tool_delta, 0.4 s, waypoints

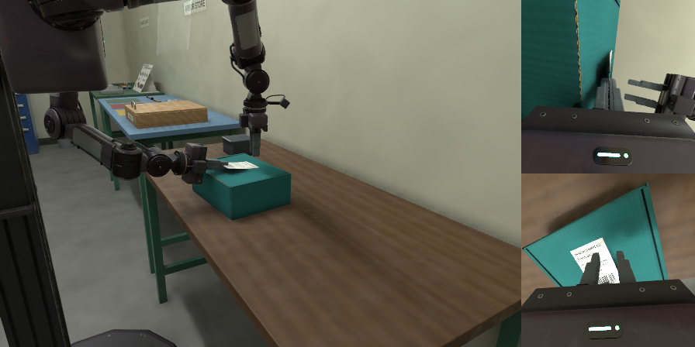R -19 286 1034, -2 100 5, 25 5 -97, 25. L -114 328 1025, 81 21 54, 18 -98 12, 0. Base. Camera 446, 0 33 94, 100 0 0

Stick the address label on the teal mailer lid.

R497474516497505476500 L499501500500500500502 B500500500
